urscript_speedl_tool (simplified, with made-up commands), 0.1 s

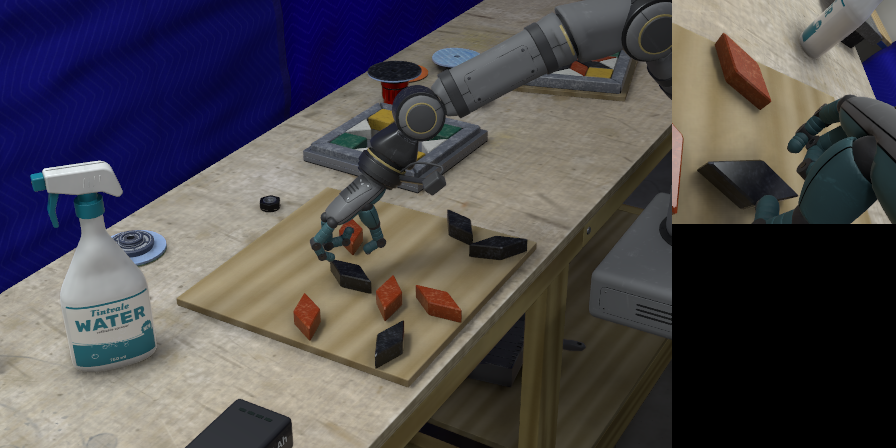R -13 752 1245, 0 100 0, -95 0 -33, 26, tips 13 13 90, 13 66 91, 5 36 62. Base. Camera 802, -2 49 87, 100 4 0

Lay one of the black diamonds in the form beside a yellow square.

speedl(in_tool([0.000, 0.000, 0.000, 0.00, 0.00, 0.00]), a=5)
rq_move(173)
set_thumb([0.000, 0.000, 0.000])
set_index([0.000, 0.000, 0.000])
set_middle([0.000, 0.000, 0.000])
set_base([0.000, 0.000, 0.00])
